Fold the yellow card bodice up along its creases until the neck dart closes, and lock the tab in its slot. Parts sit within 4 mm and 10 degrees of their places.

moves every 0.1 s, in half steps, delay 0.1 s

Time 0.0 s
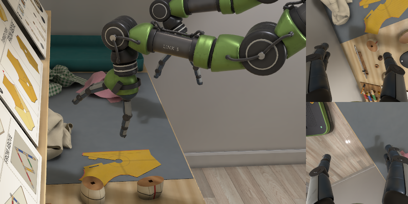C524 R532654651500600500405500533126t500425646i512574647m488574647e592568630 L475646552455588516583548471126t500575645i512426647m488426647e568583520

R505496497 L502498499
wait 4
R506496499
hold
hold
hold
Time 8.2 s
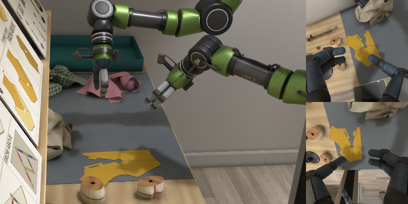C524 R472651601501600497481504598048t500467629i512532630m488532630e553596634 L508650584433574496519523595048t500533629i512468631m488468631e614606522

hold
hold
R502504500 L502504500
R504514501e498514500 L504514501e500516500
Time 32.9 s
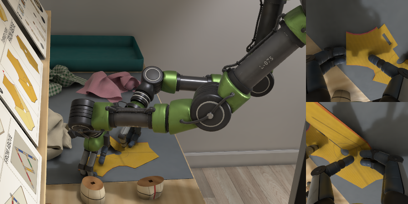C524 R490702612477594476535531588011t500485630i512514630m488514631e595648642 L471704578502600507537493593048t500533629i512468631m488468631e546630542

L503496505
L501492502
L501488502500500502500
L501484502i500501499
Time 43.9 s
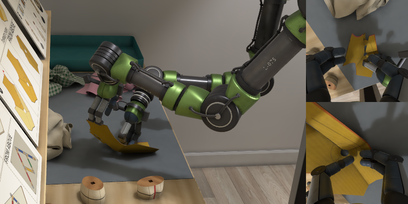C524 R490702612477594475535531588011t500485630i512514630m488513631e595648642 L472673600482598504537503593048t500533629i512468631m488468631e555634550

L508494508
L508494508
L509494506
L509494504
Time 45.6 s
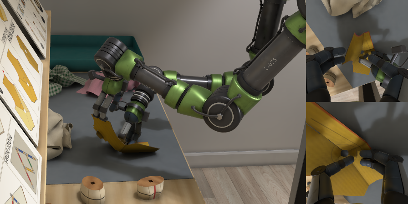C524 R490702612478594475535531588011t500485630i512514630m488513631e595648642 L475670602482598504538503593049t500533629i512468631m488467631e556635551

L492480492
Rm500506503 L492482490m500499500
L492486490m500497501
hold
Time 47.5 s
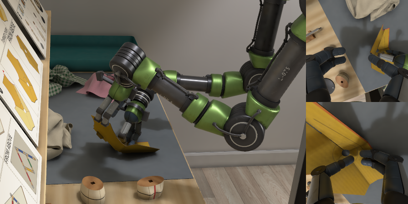C524 R490702612478594476535531588013t500485630i512514630m488517633e596648642 L478664581462592506536509593048t500533629i512468631m488469630e570643540

R496466493507500496500m500497498 L548488438503500523500
R493464488508500494500m500496498 L550488438503500521500
R489464485510500494500m500496498 L547486443502498519500
R486464480510500494500 L545488449500498516500
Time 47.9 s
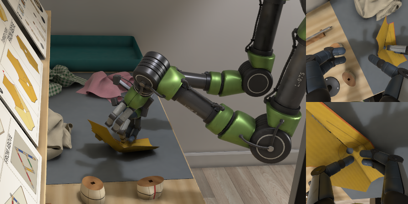C524 R490697611480596480536527589013t500485630i512514630m488516632e594648642 L486662569449586508535512593048t500533629i512468631m488469630e586647534

R485468478510500494500 L537490460501500513500
R485474476510500492500 L530492468500500508500
R483478475510500492500 L519494482
R482484473510500492500 L510498492500500502500
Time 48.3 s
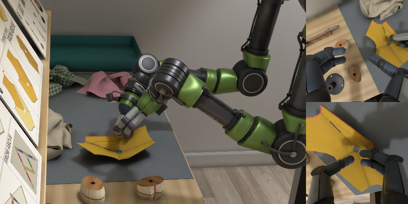C524 R487692608484598485537520591012t500485630i512514630m488514631e588648641 L492660562442581508533514593048t500533629i512468631m488469630e597648532

R481488475508500494500
R485492476507500496500
R486494480505500495500
R490494483505500497500t500496500i500504500m500504500
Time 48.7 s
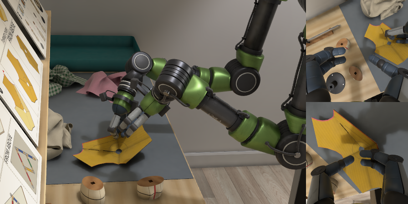C524 R484689603488599491538513592012t500485630i512514630m488514631e582647639 L493660561441580508533515593048t500533629i512468631m488469630e598648532

R490478491t500487500i500512500m500512500
R491458502500500502500t500482500i500517500m500517500
R495432521493500504500i500514500
R500418543488500507500
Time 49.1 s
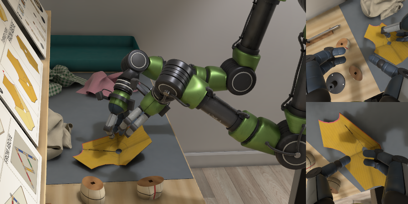C524 R482686601489599492538511592032t500474630i512524631m488524631e578646638 L493660561441580508533515593048t500533629i512468631m488469630e598648532

R506412567485500511500
R513414581482500514500
R519422591480500516500
R522432588480500514500
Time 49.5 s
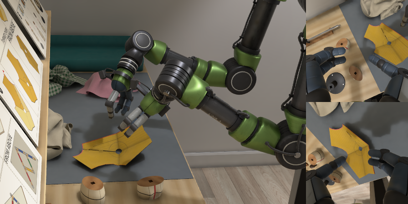C524 R482672611483597484537521590048t500467630i512532631m488532631e580646641 L493660561441580508533515593048t500533629i512468631m488469630e598648532

R516454562485500509500
R509478531493500504500
hold
hold
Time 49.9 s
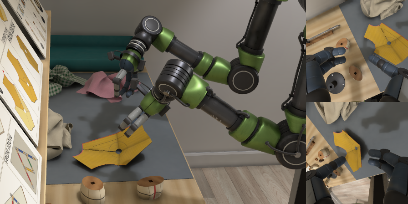C524 R485663622477594475535532588048t500467630i512532631m488532631e584647644 L493660561441580508533515593048t500533629i512468631m488469630e598648532

hold
hold
hold
hold
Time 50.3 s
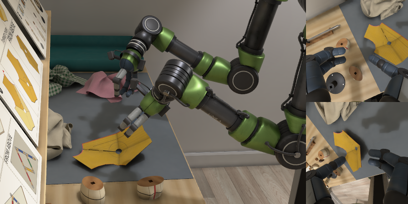C524 R485663623477594475535532588048t500467630i512532631m488532631e584647644 L493660561441580508533515593048t500533629i512468631m488469630e598648532

hold
hold
hold
hold
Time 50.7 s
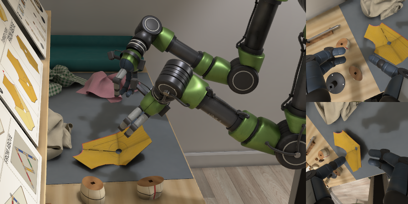C524 R485663623477594475535532588048t500467630i512532631m488532631e584647644 L493660561441580508533515593048t500533629i512468631m488469630e598648532

done
